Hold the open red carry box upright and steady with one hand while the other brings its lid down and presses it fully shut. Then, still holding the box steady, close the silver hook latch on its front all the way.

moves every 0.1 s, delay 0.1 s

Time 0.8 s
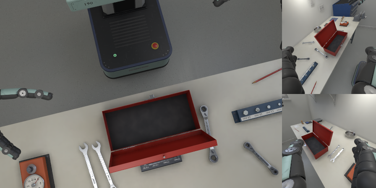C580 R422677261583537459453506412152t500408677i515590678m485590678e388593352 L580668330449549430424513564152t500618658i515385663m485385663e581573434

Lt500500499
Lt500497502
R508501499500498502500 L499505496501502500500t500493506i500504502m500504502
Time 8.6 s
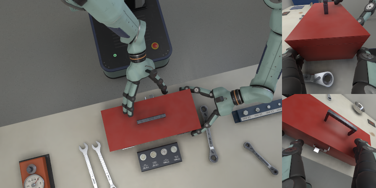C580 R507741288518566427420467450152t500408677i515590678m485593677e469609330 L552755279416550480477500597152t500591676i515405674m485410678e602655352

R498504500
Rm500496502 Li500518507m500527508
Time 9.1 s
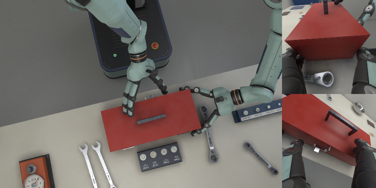C580 R507741287518566427421465449152t500408677i515590678m485594677e470610330 L552755279416550480477500597152t500591676i515406675m485410678e602655352

R498497502
R497492504502502498500m500492503
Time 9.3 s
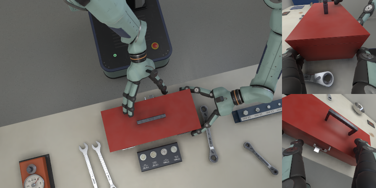C580 R507741287518566427421465449152t500408677i515590678m485593677e470610330 L552755279416550480477500597152t500591676i515406675m485410678e602655352

R496494509500507497500
R493500513498513497500m500498501 L499500500500499500500
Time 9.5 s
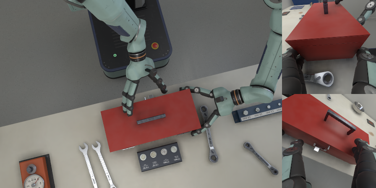C580 R506739289517567427419467451152t500408677i515590678m485588679e469608331 L552755279416550480477500597152t500591676i515406675m485410678e602655352

R491506514496515497500m500503500
R489510513495516497500m500503499
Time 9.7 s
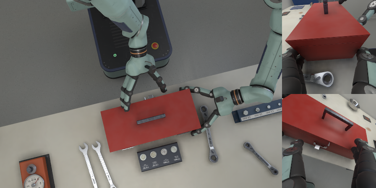C580 R504740292511565425414468460152t500408677i515590678m485588679e473609333 L552755279416550480477500597152t500591676i515406675m485411678e602655353

R487513512495516497500m500502499
R486514512494515497500
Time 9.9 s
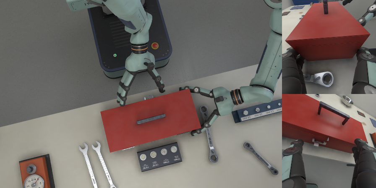C580 R502742294503562422409469472152t500408677i515590678m485590679e479612334 L552755279416550480477500597152t500591676i515406675m485411678e602655353

R486515511493514496500e531526506
R485516510493513495500
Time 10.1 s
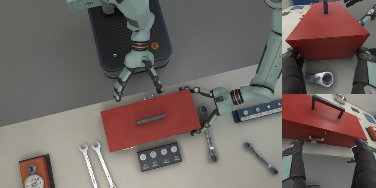C580 R498745297496558419406470483152t500408677i515590678m485590678e486617336 L552755279416550480476500597152t500591676i515406675m485411678e602655353

R484517507493513494500
R484517505492512494500
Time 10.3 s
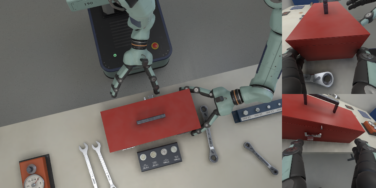C580 R495749299491555417404473494152t500408677i515590678m485590678e492623336 L552755279416550480476500597152t500591676i515406675m485411678e602655353

R487513499493510495500
R490507494494507495500
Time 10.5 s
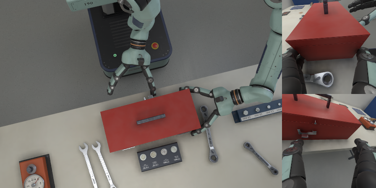C580 R492752299486550415403478503152t500408677i515590678m485590678e498629338 L552755279416550480476500597152t500591676i515406675m485411678e602655353

R497497495
R503490500499501499500 Li500516506m500527507
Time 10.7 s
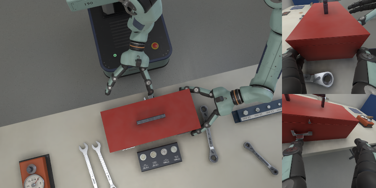C580 R490753298484547413402481508152t500408677i515590678m485590678e500633339 L552755279416550480476500597152t500591676i515407675m485411678e602655353

R506485501
R505483501e493484502
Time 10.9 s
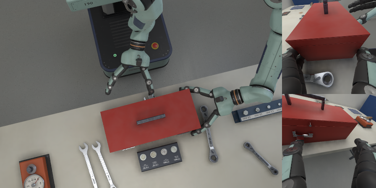C580 R491750298483547413402481509152t500408677i515590678m485590678e500631340 L552755279416550480476500597152t500591676i515406675m485411678e602655353

R502482500
R498483499t500500499
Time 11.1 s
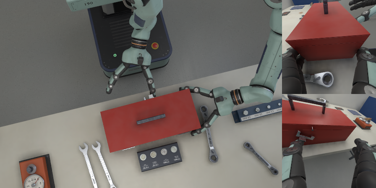C580 R492746298483547413402481508152t500408677i515590678m485590678e499628340 L552755279416550480476500597152t500591676i515407675m485411678e602655353

R495485498
R492487498
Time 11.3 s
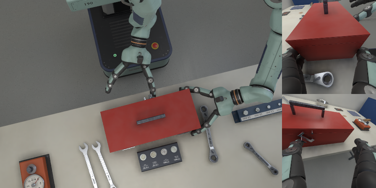C580 R491743298484547413402481508152t500407676i515590678m485590678e497624341 L552755279416550480476500597152t500591676i515407675m485411678e602655353

R489489498
R489491497t500502501
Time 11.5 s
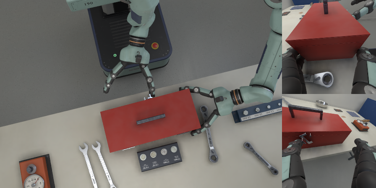C580 R489740298484547413402481508152t500406675i515590678m485590678e495621341 L552755279416550480476500597152t500591676i515407675m485411678e602655353

R489495497t500503502
R491498497
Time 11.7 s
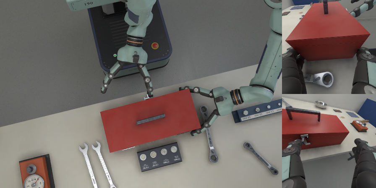C580 R487739297484547413402481508152t500405675i515590678m485590678e494619340 L552755279416550480476500597152t500592676i515407675m485411678e602655353

Rt500505502
R498500500t500506503
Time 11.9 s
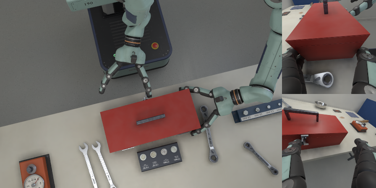C580 R486738297484547413402482508152t500404675i515590678m485590678e492618340 L552755279416550479476500597152t500592676i515407675m485411678e602655353

R505500503t500507503
R511500507t500508503e507502505
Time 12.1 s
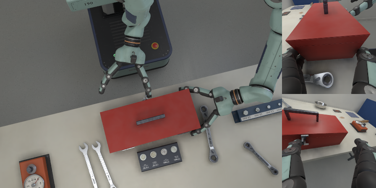C580 R486738297484547413402482508152t500405675i515590678m485590678e492618340 L552755279416550479476500597152t500592676i515407675m485411678e602655353

R514501510
R513501511t500501500
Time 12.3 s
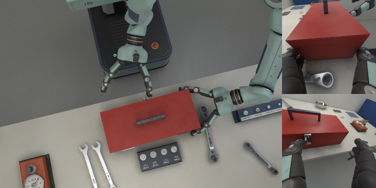C580 R489738298483547413402481509152t500411678i515590678m485590678e494619341 L552755279416550479476500597152t500592676i515407675m485411678e602655353

R508500507t500497499 Li500515506
Rt500496499
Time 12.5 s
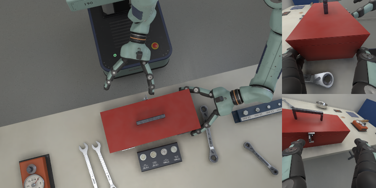C580 R491738301483547413402482509152t500412678i515590678m485590678e496619343 L552755279416550479476500597152t500592676i515407675m485411678e602655353

hold
hold
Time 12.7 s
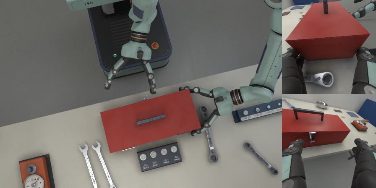C580 R491738301483547413402482509152t500409677i515590678m485590678e497619343 L552755279416550479476500597152t500592676i515406675m485411678e602655353

R499494501501500500500 Lt500480506i500511504m500520506
R499487502503499499500 Lt500493503i500504502m500507503
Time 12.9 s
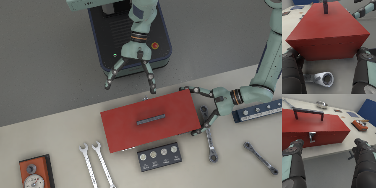C580 R491738301483547413402481509152t500408677i515590678m485590678e496619343 L552755279416550479476500597152t500592676i515406675m485411678e602655353

R498481503505499498500 Lt500501500i500500501m500500501
R498478503506499498500 Li500499500m500499500
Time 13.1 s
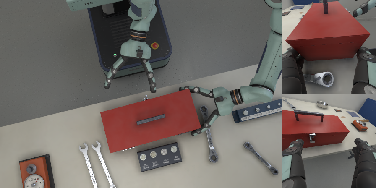C580 R491735301485550415402482507152t500408677i515590678m485590678e494615343 L552755279416550479476500597152t500593676i515405675m485410678e602655353

R498476502506499498500e465469499 L503498501
R498476502506499498500e464471501 L507495502t500499501i500501501
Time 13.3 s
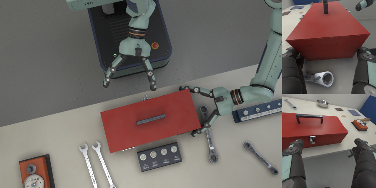C580 R491730302486554417402483506152t500408677i515590678m485590678e488608343 L552755279416550479476500597152t500595675i515403674m485408678e602655353

R497476503506499498500e463471503 L514490504t500501499i500498500m500498499
R498476503506499498500 L521485505t500506496i500495497m500494496
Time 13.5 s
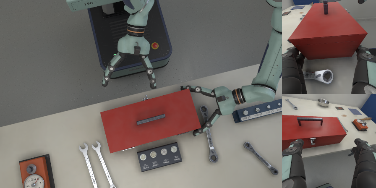C580 R490725303487557419401485505152t500408677i515590678m485590678e480602343 L554754279416550479476500597152t500594676i515404675m485409678e602654353

R498476503506498498500 L529479507t500509494i500494496m500491494
R498477503506498498500 L533474508t500510494i500493495m500489493e508482511
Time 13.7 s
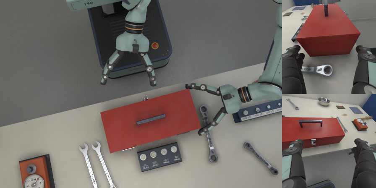C580 R490720303489561422401486503152t500408677i515590678m485590678e472596345 L559750281416550479476500597152t500598673i515401673m485405676e604652355

R498476503506499498500 L534468509t500510493i500492494m500488492
R498477503507499498500 L531466508t500510492i500491493m500488491
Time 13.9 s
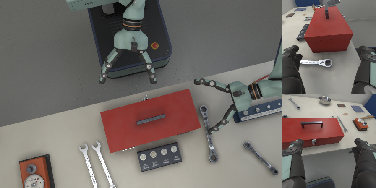C580 R490715304491565424401487501152t500408677i515590678m485590678e464590347 L567744282416550479476500597152t500604669i515397670m485398671e606648357

R497481503506499498500 L526469507t500511491i500489492m500488491
R498485502504499498500 L519476505t500508493i500491494m500491494
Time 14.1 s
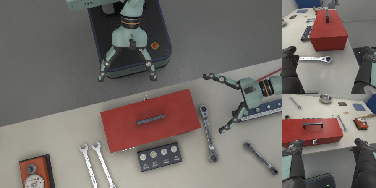C580 R489710305493568427401489500152t500408677i515590678m485590678e456585350 L573737284416550479476500597152t500610664i515391666m485391666e608643360

R499492501503500499500 L510487502t500505496
R500497500
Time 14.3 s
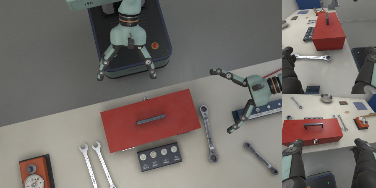C580 R489708305494570429400490499152t500408677i515590678m485590678e450582352 L577732285416550479476500597152t500616660i515385662m485385662e609640362

L500500500
hold
